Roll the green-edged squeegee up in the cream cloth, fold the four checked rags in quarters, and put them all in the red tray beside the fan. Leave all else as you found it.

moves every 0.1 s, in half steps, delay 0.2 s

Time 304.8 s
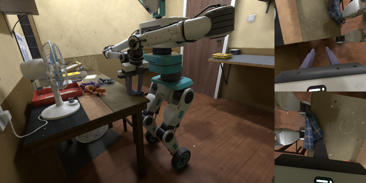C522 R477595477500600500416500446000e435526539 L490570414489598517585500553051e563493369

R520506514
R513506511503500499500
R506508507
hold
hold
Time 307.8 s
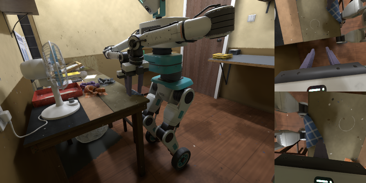C522 R474595477501600500412501452000e435526541 L490570414489598517585500553051e563493369

R453506478499504502500
R454508476499504502500
R454508476
R453508478501504503500
R453508478
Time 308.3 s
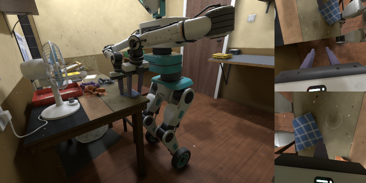C522 R463595471501600500411501455000e434524540 L490570414489598517585500553051e563493369

R453508478499504502500
R453508478500504500500
R453508478500504500500
R454508476
R453508478499504502500
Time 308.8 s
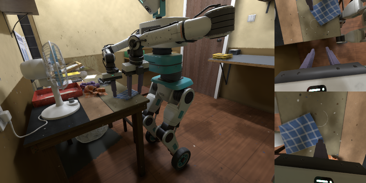C522 R451595464501600501409501458000e434523537 L490570414489598517585500553051e563493369

R453508478
R453508478499504502500
R459508480
R469508486
R481508493
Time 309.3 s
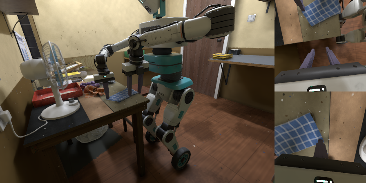C522 R439595458501600500408501461000e435522533 L490570414489598517585500553051e563493369

R491508496
hold
hold
hold
hold
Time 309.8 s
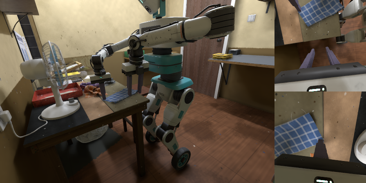C522 R435595456501600500408501461000e435521531 L490570414489598517585500553051e563493369

R501508496502496501500
R506510490502490501500
R512508481500484500500
R516508474500476500500
R519508469499472502500
R519508467499472502500
R519508467500472500500
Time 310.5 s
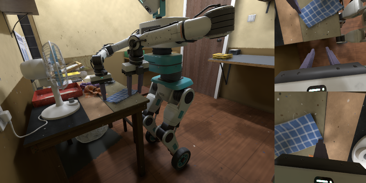C522 R437595452500600500413501450000e436521527 L490570414489598517585500553051e563493369

R521508467500472500500
R523508468500472500500
R525508469500472500500
R527508470500472500500
R529508470500472500500
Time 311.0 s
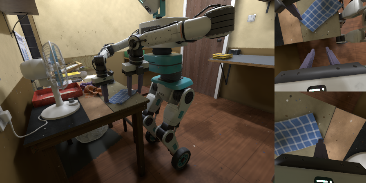C522 R442595444500600501429500430000e439521518 L490570414489598517585500553051e563493369

R529508468500472500500
R529510468500472500500
R529510468500470500500
R530510471500470500500
R525510473500476500500
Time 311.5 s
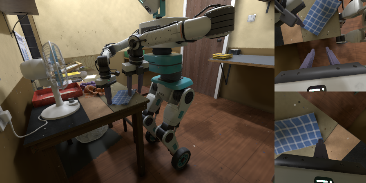C522 R449595435500600501449500414000e444520509 L490570414489598517585500553051e563493369

R521508480500482500500
R513508488
R506508496498496499500
hold
hold
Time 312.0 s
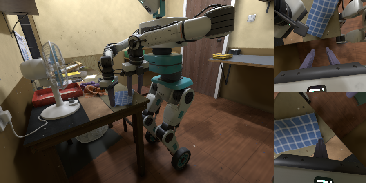C522 R455595429499600501467501406000e448520503 L490570414489598517585500553051e563493369

R500504500 L498502499500498500495
R500500500 L496502499
R500492500500502500500 L496502499499496497500
R500486500500504500500 L494502500499496497495
R500482500 L494502500498496499500
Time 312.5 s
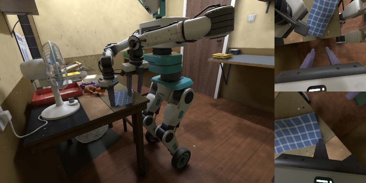C522 R455595429500600500467500405000e447520503 L490571414489598517584500554046e563493369

R499480502500502500500 L494504500500496500495
R499480502500502500500 L494504500501496498500
R499484502500504500500 L494504500499496497495
R500484504500506500500 L494504500498496499500
R499484508500510500500 L491504501498494499495
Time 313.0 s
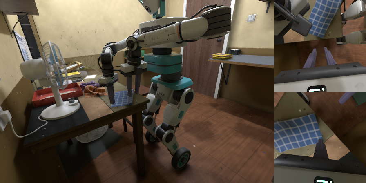C522 R455590429500600500465500406000e446518504 L488571414490598516582499558036e561493369

R495488518500518500500 L485504505499494497500
R494492528501526498500 L480506507497494497495e470492506
R494496532501530498500 L480508507497494497500
R494494532500530500500 L480506507496494499495
R495494530500530500500 L480506507496494499500
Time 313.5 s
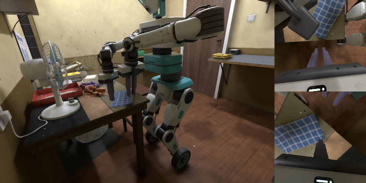C522 R454587433500600500452500412000e443517508 L485572415491599514579498562021e555492370

R494494532500530500500 L480506507497494497495
R494494532500530500500 L480508507497494497500
R494494532503530499500 L480508507499494497497
R494494532503530499500 L480506507498494499500
R494494532500530500500e487496529 L478506507496494499497
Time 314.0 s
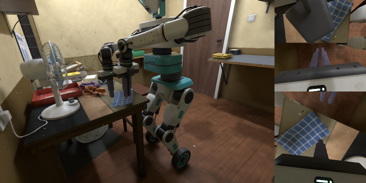C522 R452585442500600499429499430000e439519516 L479574417493599510575498566011e547492372

R494494532500530500500 L480506507497494497500
R494494532500530500500 L480506507497494497500
R495494530500530500500 L480506507496494499500
R495494530500530500500 L480508507496494499500
R494494532501530498500 L480508507497494497500
